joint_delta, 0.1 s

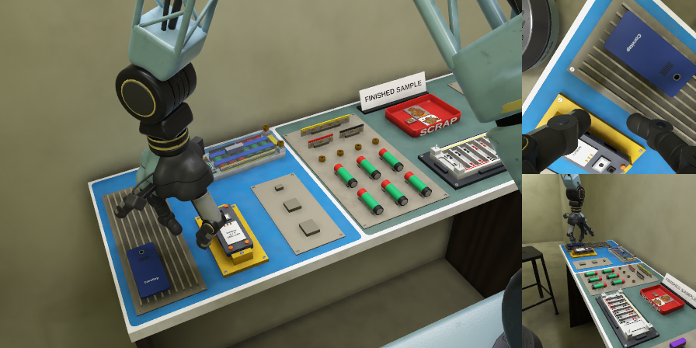R joints -6 40 16 117 -23 26 6, 603 191 72, 0 0 -100, 83 55 0, 37, tips 0 -31 176, 30 125 157, 0 29 178, -30 125 157. Torso joints 549. Base. Camera -24 287 670, 73 -28 -62, -40 -91 -7

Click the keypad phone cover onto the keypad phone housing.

R500515544482447522407501t500500500i500501500m500501501r500500500 B500500500
